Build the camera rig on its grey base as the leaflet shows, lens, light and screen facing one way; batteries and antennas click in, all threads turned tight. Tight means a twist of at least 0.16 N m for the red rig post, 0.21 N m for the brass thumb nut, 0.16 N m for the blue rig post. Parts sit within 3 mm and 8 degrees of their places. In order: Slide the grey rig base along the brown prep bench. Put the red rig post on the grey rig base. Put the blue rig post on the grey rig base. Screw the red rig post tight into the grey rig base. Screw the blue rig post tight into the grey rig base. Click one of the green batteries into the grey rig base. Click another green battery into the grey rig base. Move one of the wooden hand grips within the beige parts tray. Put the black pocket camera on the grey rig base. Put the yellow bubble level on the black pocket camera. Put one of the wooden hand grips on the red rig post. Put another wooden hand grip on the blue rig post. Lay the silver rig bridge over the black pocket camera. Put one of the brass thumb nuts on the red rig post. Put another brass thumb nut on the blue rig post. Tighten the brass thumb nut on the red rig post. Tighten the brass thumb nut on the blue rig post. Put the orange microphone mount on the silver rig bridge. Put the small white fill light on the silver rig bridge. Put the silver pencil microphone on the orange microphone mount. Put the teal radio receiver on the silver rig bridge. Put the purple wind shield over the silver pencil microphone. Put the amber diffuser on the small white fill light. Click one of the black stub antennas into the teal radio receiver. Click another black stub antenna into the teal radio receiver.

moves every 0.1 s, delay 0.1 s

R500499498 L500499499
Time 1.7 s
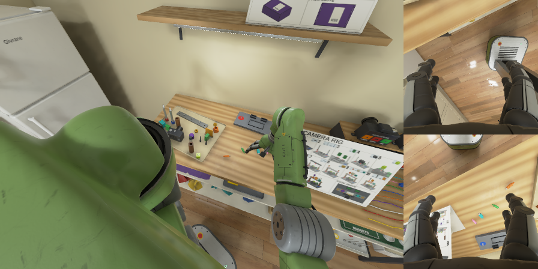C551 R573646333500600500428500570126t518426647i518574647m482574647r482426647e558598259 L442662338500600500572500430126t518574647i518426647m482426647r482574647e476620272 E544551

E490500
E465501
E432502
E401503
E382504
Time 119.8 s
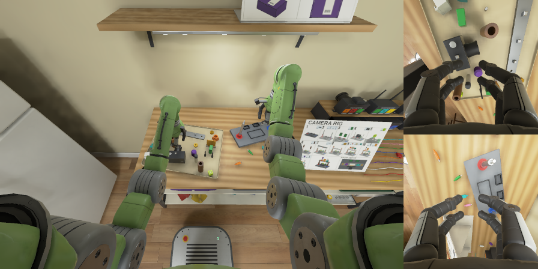C552 R587638382500600500498500600028t518478647i518522647m482522647r482478647e571604312 L471659361501600500536499593028t518522647i518478646m482478647r482522647e461617288 E500552

hold
hold
hold
hold
hold
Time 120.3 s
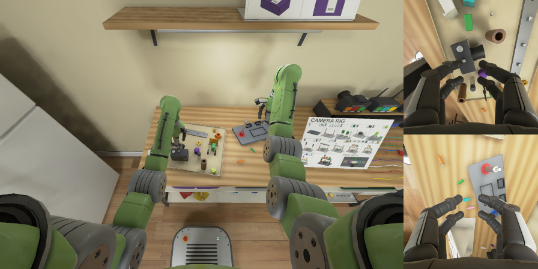C552 R586640381500600500498500600028t518478647i518522647m482522647r482478647e568604310 L470660361500600500536500593028t518522647i518478646m482478647r482522647e458617286 E500552

hold
hold
hold
hold
R501500500
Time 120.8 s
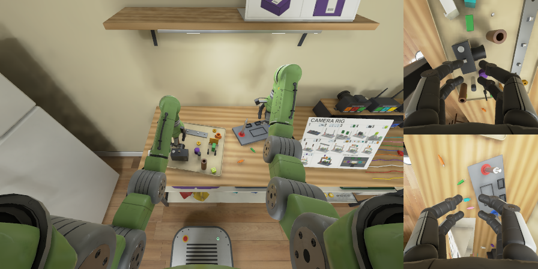C552 R586639381500600500498500600028t518478647i518522647m482522647r482478647e569604311 L470659361501600500536500593028t518522647i518478646m482478647r482522647e459617287 E500552

R491504497500495498500 L493504501499499496500
R468514492501483493500 L476514506495497485500
R448522489503473489500 L462523510491495477500
R439525489504470487500 L458524511492495475500
R440526490505469488500 L464521510494496478500
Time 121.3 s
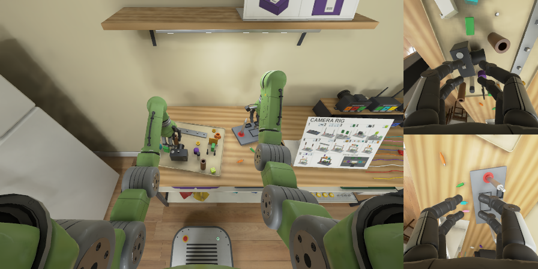C552 R568648378513599506463499593028t518478647i518522647m482522647r482478647e555617303 L458668365529595490531501595028t518522647i518478646m482478647r482522647e447616294 E500552

R444527490506469489500 L475514507496497484500
R447528489507470490500 L486508503498497490500
R448527488508470491500 L495503500499498496500
R448527488509470492500
R449526489510471494500
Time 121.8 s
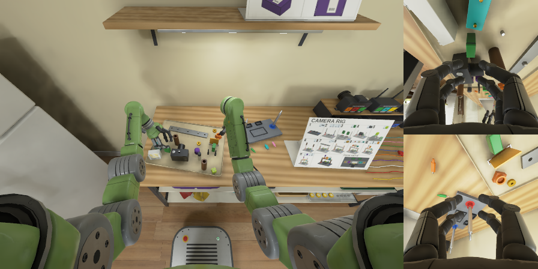C552 R541661374522593528421500562028t518478647i518522647m482522647r482478647e542634284 L451673367545588487527501596028t518522647i518478646m482478647r482522647e440614299 E500552

R453523490510473495500
R465517493508480497500
R479511496505487499500
R492506498502494500500
Re502491495
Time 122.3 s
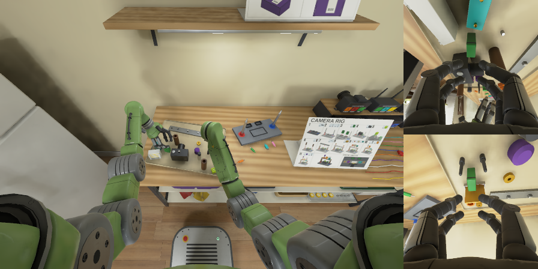C552 R521671372514587548404501528028t518478647i518522647m482522647r482478647e540641273 L451673367545588487527500596028t518522647i518478646m482478647r482522647e441614300 E500552

Re502490497
Re502489497
Re502489497
Re502489497
R502499500 L502499499
R503500500
